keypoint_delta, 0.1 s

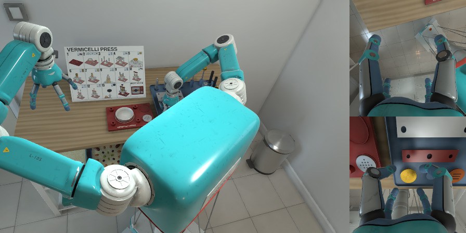R 73 894 864, -1 100 3, 87 2 -49, 65, tips 0 -39 123, 39 0 123, 0 39 123, -39 0 123. L -338 564 571, 0 100 0, 67 0 74, 126, tips 0 73 123, 73 0 123, 0 -73 123, -73 0 123. Base. Camera 973, 9 73 68, 99 -12 0

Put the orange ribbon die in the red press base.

R550499507498501502505500497t500500500i501500500m500500500r500500500 L500500500500500500500500500 B500500500
